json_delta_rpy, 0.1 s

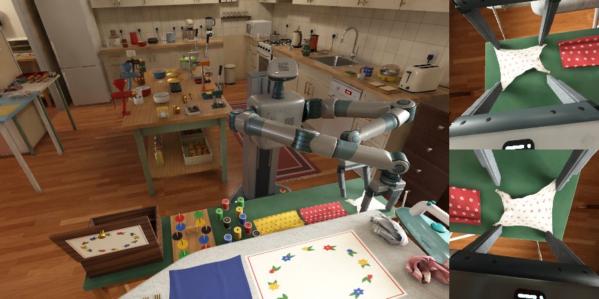R 688 178 813, 0 0 -100, 9 100 0, 120. L 564 180 817, 45 0 -89, -2 -100 -1, 124. Base. Camera 1226 -654 1633, -81 23 -54, 29 96 -3

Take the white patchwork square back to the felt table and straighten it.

{"right": {"grip": 0.95}, "left": {"position": {"x": -1.6, "y": -0.7, "z": 0.0}, "rotation": {"roll": 0.0, "pitch": 0.3, "yaw": 0.1}, "grip": 1.00}}
